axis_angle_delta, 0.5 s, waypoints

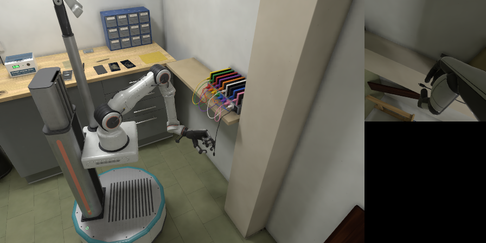R 628 -2 620, 31 -91 -27, 95 32 1, 10, tips 24 44 154, 25 89 157, 9 62 105, -14 57 94, -30 56 84. Base. Camera 271 -1059 1728, 13 78 -61, 98 -18 -1

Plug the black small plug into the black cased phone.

position: 2.2 -1.5 0.1; rotation: -0.20 0.97 0.17 2.6; gripper: 1.0; thumb: 0.0 0.1 0.0; index: -0.1 0.0 0.0; middle: 0.0 0.0 0.0; ring: 0.0 0.0 0.0; little: 0.0 0.0 0.0
base: 0.0 0.0 0.0
